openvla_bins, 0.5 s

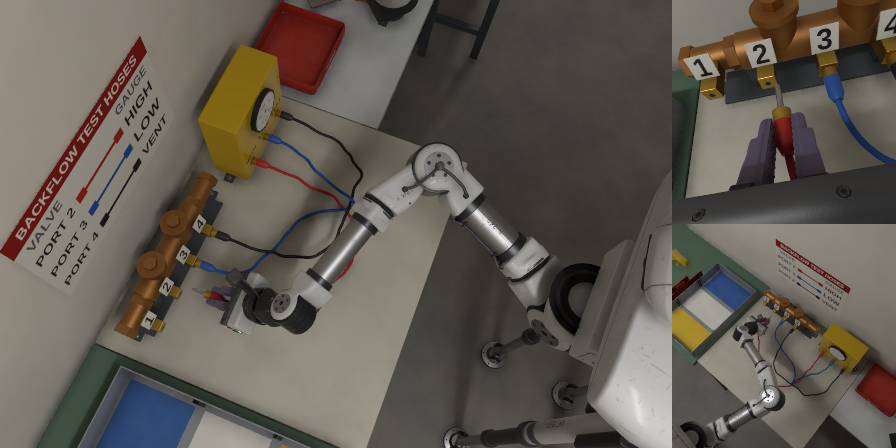R -244 148 1191, -75 -3 66, 35 -87 35, 16. Camera 1279, 3 -36 -93

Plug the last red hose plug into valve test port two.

119 136 137 129 128 132 0
